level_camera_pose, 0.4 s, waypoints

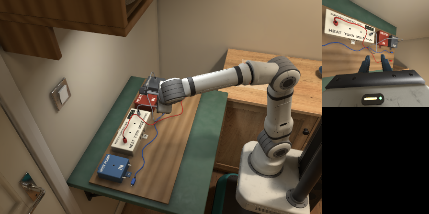R -27 763 803, -22 78 59, 7 -59 81, 32. Camera 990, -2 70 71, 100 3 0
R493691451478578559507441581032

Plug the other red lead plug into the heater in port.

R507693481491579560464441572032
